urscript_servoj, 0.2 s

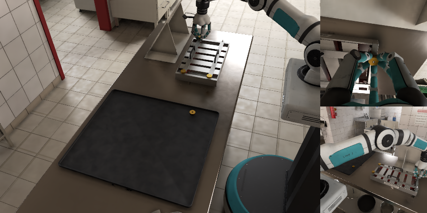R joints 37 67 45 0 68 99, 645 -441 60, 0 0 -100, -72 -70 0, 21, tips 0 -19 146, 19 0 146, 12 13 146, -10 15 146, -18 -4 146. Torso joints 742. Base. Camera 296 1046 933, 28 -66 -69, -93 -36 -4
servoj([0.6464, 1.1748, 0.7808, 0.0021, 1.1834, 1.7211])
rq_move(222)
set_thumb([0.000, -0.019, 0.146])
set_index([0.019, 0.000, 0.146])
set_middle([0.012, 0.013, 0.146])
set_ring([-0.010, 0.015, 0.146])
set_little([-0.018, -0.004, 0.146])
set_torso([0.742])
set_base([0.000, 0.000, 0.0000])

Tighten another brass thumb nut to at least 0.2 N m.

servoj([0.6451, 1.1753, 0.7798, 0.0012, 1.1851, 1.7305])
rq_move(218)
set_thumb([0.000, -0.020, 0.145])
set_index([0.020, 0.000, 0.146])
set_middle([0.013, 0.015, 0.145])
set_ring([-0.011, 0.016, 0.145])
